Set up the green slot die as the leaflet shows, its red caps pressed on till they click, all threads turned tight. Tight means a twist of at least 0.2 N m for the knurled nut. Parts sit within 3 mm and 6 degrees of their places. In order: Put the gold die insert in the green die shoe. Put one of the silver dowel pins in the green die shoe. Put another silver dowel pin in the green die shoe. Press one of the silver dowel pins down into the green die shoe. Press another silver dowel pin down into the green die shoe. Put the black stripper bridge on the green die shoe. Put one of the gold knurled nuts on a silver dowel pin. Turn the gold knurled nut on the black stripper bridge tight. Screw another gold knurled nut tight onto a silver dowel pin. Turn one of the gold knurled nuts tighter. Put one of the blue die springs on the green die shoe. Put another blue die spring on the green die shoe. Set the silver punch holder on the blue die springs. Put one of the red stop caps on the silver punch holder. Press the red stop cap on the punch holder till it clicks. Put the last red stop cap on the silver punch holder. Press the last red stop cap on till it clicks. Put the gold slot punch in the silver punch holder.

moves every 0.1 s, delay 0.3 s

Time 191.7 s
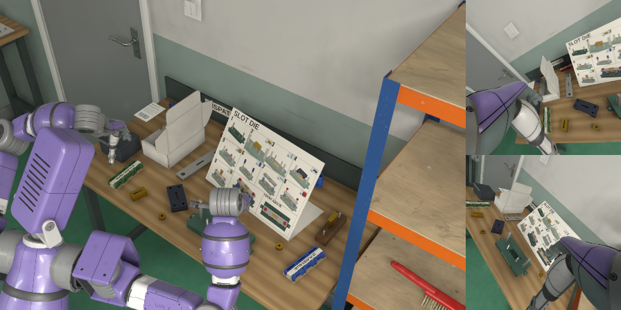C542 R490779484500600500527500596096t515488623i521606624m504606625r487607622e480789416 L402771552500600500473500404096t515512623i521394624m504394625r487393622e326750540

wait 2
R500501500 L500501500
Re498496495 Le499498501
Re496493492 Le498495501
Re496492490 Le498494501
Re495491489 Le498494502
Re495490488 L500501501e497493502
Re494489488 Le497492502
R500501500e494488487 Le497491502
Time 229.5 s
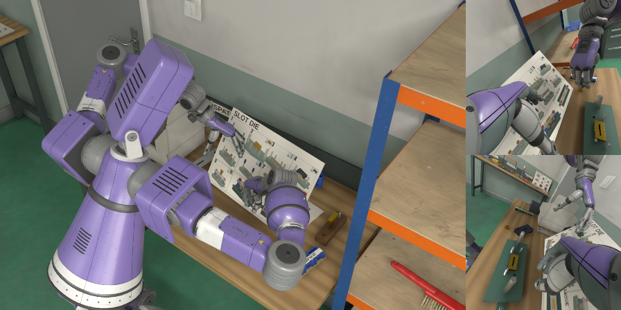C542 R508808526494600499451498587018t515531625i524563626m507564626r490540566e521757434 L482793571495597477400494496096t515512623i521394624m504394625r487393622e393730612

R546477500500504497500e506510506
R537483504500504498500e507504509
R529488505e506489512
R524491507500501499500e505478515
R526489510501502498500e504474517
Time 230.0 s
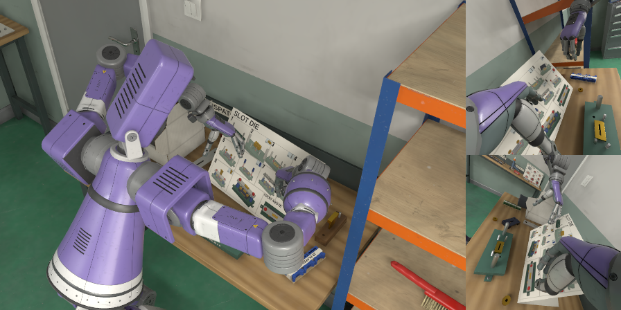C542 R532793523500600501458499591018t515531625i524563626m507564626r490540566e520742433 L482793571495597477400494496096t515512623i521394624m504394625r487393622e393730612

R535488515500503498500
R542487521500503498500
R545490525501503497500
R546497527501503497500e513497543
R543509527501504497500e515512541
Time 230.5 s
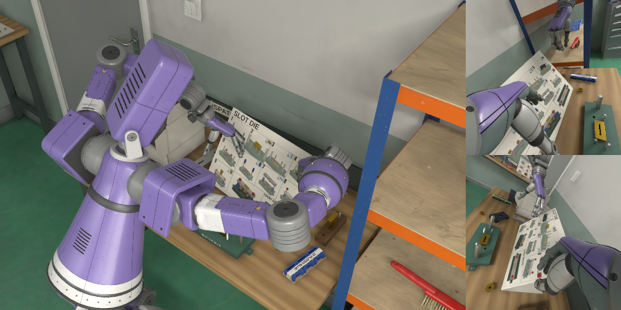C542 R549787527502600501462500593018t515531625i524563626m507564626r490540566e523731443 L482793571495597477400494496096t515512623i521394624m504394625r487393622e393730612

R540522524501504496500e514522536
R533535518501504496500e512525530
R525545513501504497500
R518549508501504497500
R512551505501504497500
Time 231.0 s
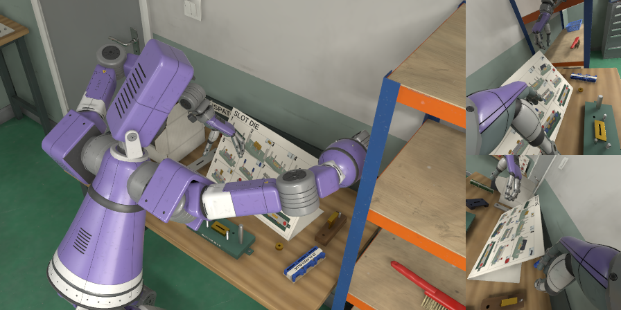C542 R573788542506600502468500595018t515531625i524563626m507564626r490540566e531731467 L482793571495597477400494496096t515512623i521394624m504394625r487393622e393730612

R507552502500503497500
R504549501500502497500
R502539500501502498500
R500526499
R500513499
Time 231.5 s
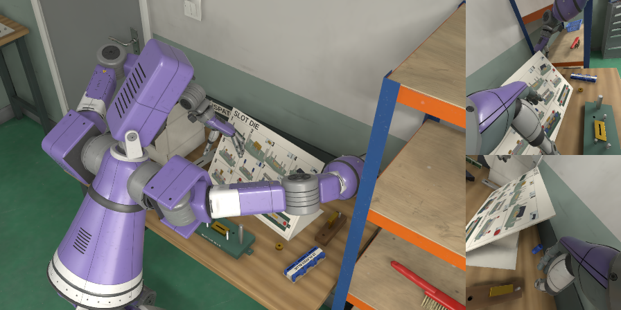C542 R582815547511599503474500596018t515531625i524563626m507564626r490540566e534745477 L482793571495597477400494496096t515512623i521394624m504394625r487393622e393730612

hold
hold
hold
hold
hold
hold
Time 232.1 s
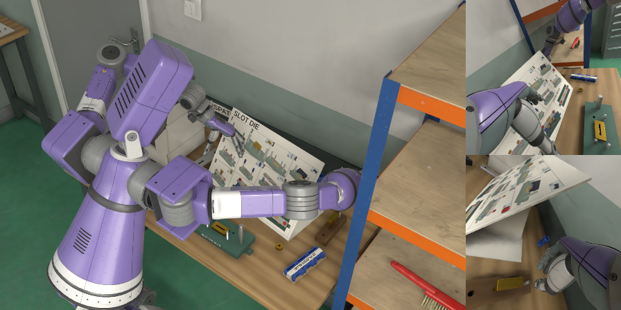C542 R582827547513599504475500597018t515531625i524563626m507564626r490540566e534751479 L482793571495597477400494496096t515512623i521394624m504394625r487393622e393730612

hold
R500507500
R500513500500501500500
R499515501
R500513501
R500507501
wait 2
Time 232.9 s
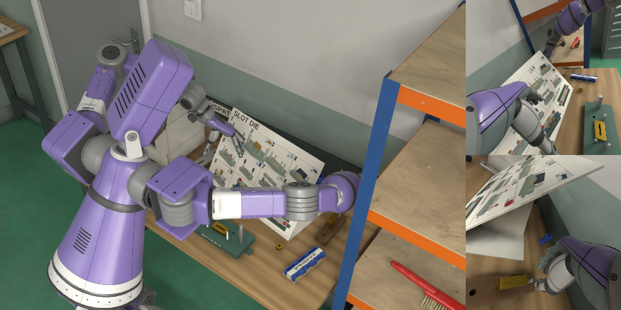C542 R582832547513599503476500597018t515531625i524563626m507564626r490540566e534754479 L482793571495597477400494496096t515512623i521394624m504394625r487393622e393730612

hold
R500504500
R500509500
R500513500
R501514500499500500500
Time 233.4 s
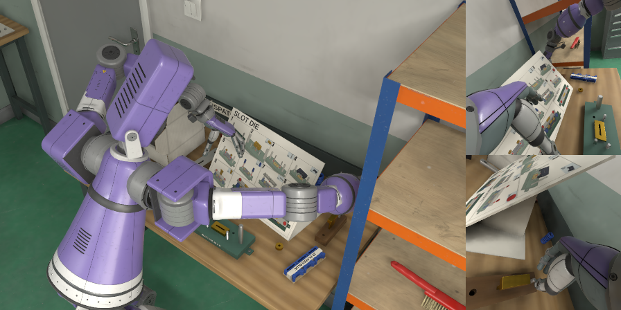C542 R582834548513599503476500597018t515531625i524563626m507564626r490540566e534755480 L482793571495597477400494496096t515512623i521394624m504394625r487393622e393730612

R500513500
R499509500
R499504500
hold
hold
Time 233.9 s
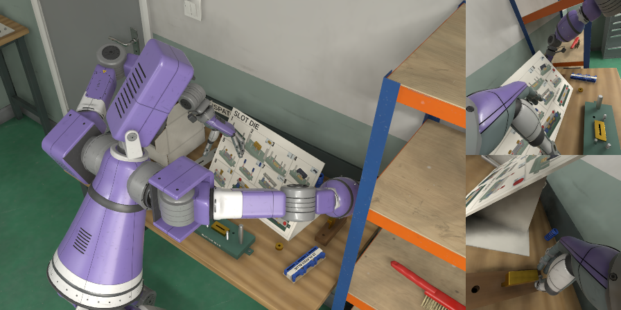C542 R582840548513599502476501597018t515531625i524563626m507564626r490540566e534759483 L482793571495597477400494496096t515512623i521394624m504394625r487393622e393730612

hold
Rt500504500i500496500m500496500
Rt500506500i500494500m500494500
Rt500506500i500494500m500494500
Rt500502499i500498499m500498499
Rt500506499i499496499m499497499r500500498
Rt500505498r500500497
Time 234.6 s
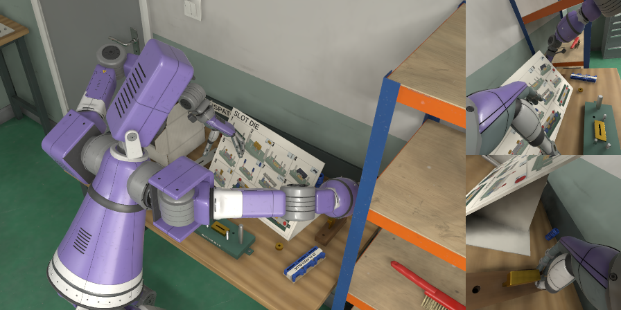C542 R582841548513599503476501597009t515535625i524559626m507559626r490540566e534759484 L482793571495597477400494496096t515512623i521394624m504394625r487393622e393730612

Rr500500497
Rt500503499r500500497
R500500500
Rr500501498
R500499500m500499499
